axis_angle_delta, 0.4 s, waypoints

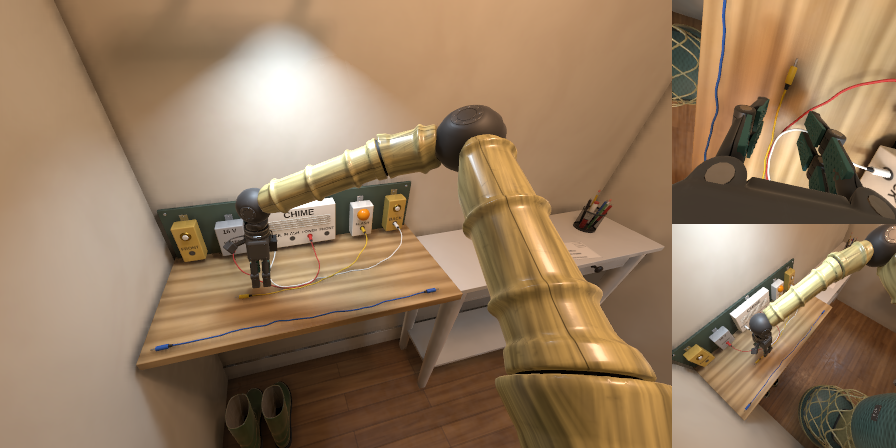R 727 49 79, 0 8 -100, 100 -3 0, 50. Camera 136 -22 637, 80 -21 -57, -25 -97 0

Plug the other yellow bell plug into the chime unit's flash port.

position: -0.8 2.6 -2.8; rotation: 0.92 -0.19 0.35 0.5
